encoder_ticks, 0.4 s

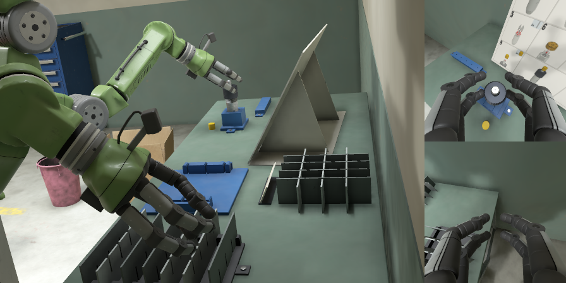R joints 23 -20 85 63 59 -107 96, 599 -303 167, 69 16 -71, 23 -97 0, 17, tips 18 -16 146, 18 17 146, -18 17 146, -18 -17 146. L joints 58 -19 72 72 48 -94 98, 437 617 133, 64 41 -65, 55 -83 1, 32, tips 18 24 147, 18 -24 147, -18 -26 146, -18 26 147. Torso joints 640. Base. Camera 798 -843 469, -27 91 -32, 96 25 -12
2310,1820,3013,2760,2719,825,3141,17,18,-16,146,18,17,146,-18,17,146,-18,-17,146,2711,1827,2870,2865,2593,974,3166,32,18,24,147,18,-24,147,-18,-26,146,-18,26,147,640,0,0,2048

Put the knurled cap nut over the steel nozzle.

2310,1821,3013,2759,2719,826,3141,17,18,-17,146,18,17,146,-18,17,146,-18,-17,146,2709,1835,2866,2857,2591,977,3166,32,18,24,147,18,-24,147,-18,11,130,-18,-12,130,640,0,0,2048
